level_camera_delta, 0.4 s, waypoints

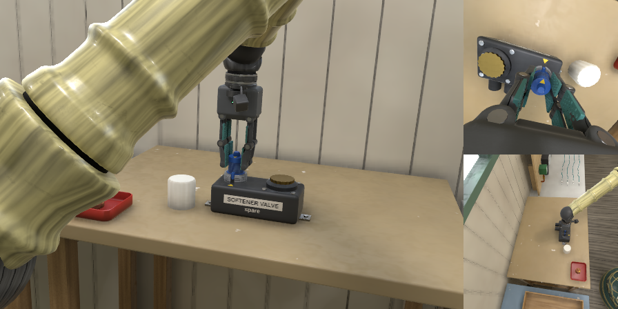R 22 274 984, -1 100 0, -96 -1 29, 30. Base. Camera 386, 1 26 96, 100 -4 0

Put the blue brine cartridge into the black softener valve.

R501509500500500500470 B500500500
